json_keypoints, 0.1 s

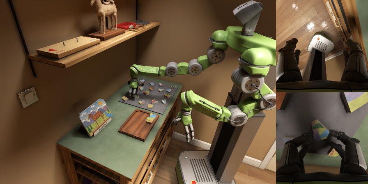R 666 -361 841, 5 -1 -100, 26 97 0, 44, tips 19 -30 147, 18 31 146, -18 30 146, -18 -30 146. L 357 180 908, 0 0 -100, 49 -87 0, 126, tips 18 74 147, 18 -74 147, -18 -74 147, -18 74 147. Base. Camera 653 965 1680, -2 -85 -52, -100 1 1
{"right": {"points": [659.8, -359.1, 960.8, 657.3, -391.8, 841.0, 673.7, -329.6, 840.9], "thumb": [18.7, -29.8, 146.8], "index": [18.4, 30.5, 146.5], "middle": [-18.4, 30.4, 146.5], "ring": [-18.4, -30.4, 146.5]}, "left": {"points": [356.5, 180.1, 1028.3, 392.7, 116.9, 908.2, 320.8, 244.1, 908.5], "thumb": [18.4, 74.0, 146.6], "index": [18.4, -74.1, 146.5], "middle": [-18.4, -74.1, 146.5], "ring": [-18.4, 74.1, 146.5]}, "base": [0.0, 0.0, 0.000]}

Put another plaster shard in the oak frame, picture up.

{"right": {"points": [659.9, -359.7, 957.3, 660.2, -382.6, 837.5, 671.5, -339.7, 837.5], "thumb": [18.8, -17.8, 146.8], "index": [18.4, 18.5, 146.5], "middle": [-18.4, 18.4, 146.5], "ring": [-18.4, -18.4, 146.5]}, "left": {"points": [356.5, 179.9, 1028.4, 392.8, 116.7, 908.3, 320.9, 243.9, 908.4]}, "base": [-0.2, -0.1, 0.000]}
